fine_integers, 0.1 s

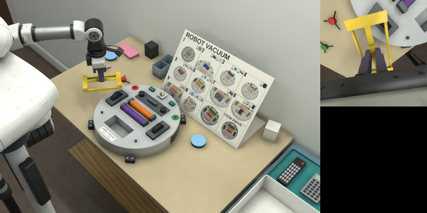R 627 106 948, 1 1 -100, -69 -72 -1, 11. Base. Camera -98 -742 1906, 55 42 -72, 61 -79 0
62660,10626,94753,-29047,11691,-113,1082,0,0,0

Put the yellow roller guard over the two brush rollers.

62612,5934,94953,-27480,15185,-63,37,-19,12,0
